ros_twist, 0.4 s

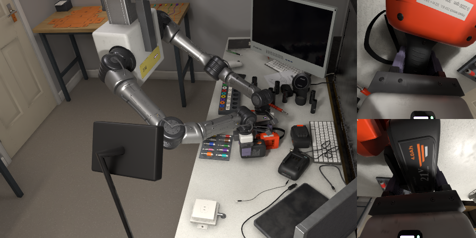R 580 -162 57, 0 0 -100, 41 -91 0, 63. L 636 -10 29, 12 -23 -97, -87 -50 1, 46. Base. Camera 816 -1203 1091, -36 70 -62, 92 37 -12

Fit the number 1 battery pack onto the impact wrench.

right_twist: {linear: {x: -0.001, y: 0.004, z: -0.013}, angular: {x: 0.00, y: 0.00, z: 0.00}}
right_gripper: {position: 0.050}
left_twist: {linear: {x: 0.000, y: 0.000, z: 0.000}, angular: {x: 0.00, y: 0.00, z: 0.00}}
left_gripper: {position: 0.032}
cmd_vel: {linear: {x: 0.000, y: 0.000}, angular: {z: 0.000}}
